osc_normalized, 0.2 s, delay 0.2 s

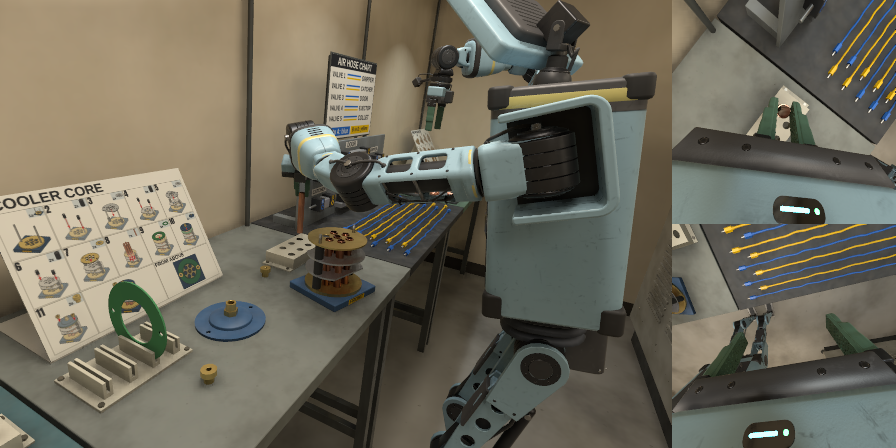R 339 -369 406, 0 0 -100, 0 -100 0, 110. L 626 -38 189, 21 -45 -87, -91 -42 0, 18. Base. Camera 26 965 493, 41 -86 -32, -89 -45 9

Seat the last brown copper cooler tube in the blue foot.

[0.000, 0.000, 0.000, 0.000, 0.000, 0.000, -1.00, -0.109, 0.108, 0.215, 0.000, 0.000, 0.000, 0.84, 0.000, 0.000, 0.000]
